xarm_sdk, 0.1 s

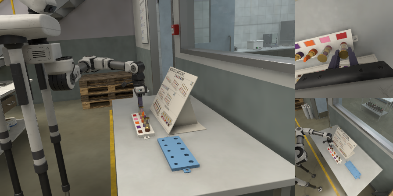R 628 101 70, 0 0 -100, 0 100 0, 25. Base. Camera 479 -1170 459, 14 95 -26, 98 -17 -7
arm.set_servo_cartesian([627.6, 101.0, 70.4, 179.9, 0.0, -179.9])
arm.set_gripper_position(195)
base.move(0.0, 0.0, 0.0)

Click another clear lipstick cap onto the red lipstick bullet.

arm.set_servo_cartesian([627.6, 100.9, 70.0, 179.9, 0.1, -179.9])
arm.set_gripper_position(342)
